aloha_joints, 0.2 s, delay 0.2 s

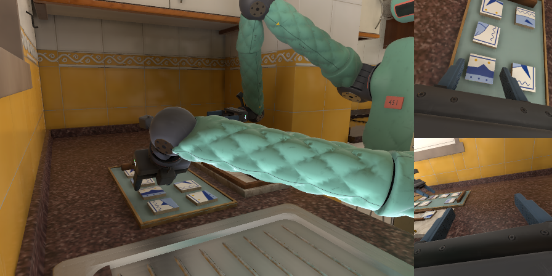R joints 123 2 134 139 -33 -117 22, 586 -507 1040, 99 12 -1, 12 -99 7, 110. L joints 72 19 -66 68 -80 67 -48, 972 -75 953, 3 -71 -70, -100 -5 0, 66. Torso joints 630. Camera 1121 553 1189, -41 -89 -20, -91 42 0
[1.265, 0.337, -1.151, 1.193, -1.401, 1.167, -0.832, 0.60, 2.138, 0.031, 2.338, 2.424, -0.575, -2.040, 0.388, 1.00, 0.630]

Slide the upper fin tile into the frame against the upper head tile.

[1.251, 0.320, -1.158, 1.174, -1.408, 1.154, -0.848, 0.60, 2.138, 0.031, 2.338, 2.425, -0.575, -2.041, 0.388, 1.00, 0.630]
